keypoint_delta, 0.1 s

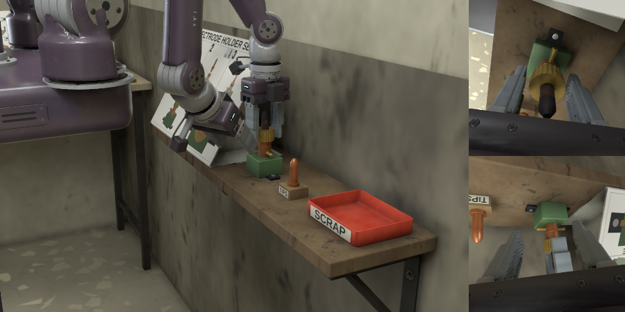R 2 340 1100, 42 71 57, -81 0 58, 65. L 65 348 1191, 0 100 0, 84 0 55, 52. Base. Camera 438, 0 32 95, 100 0 0

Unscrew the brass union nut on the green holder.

L499500500468500478535500522 B500500500
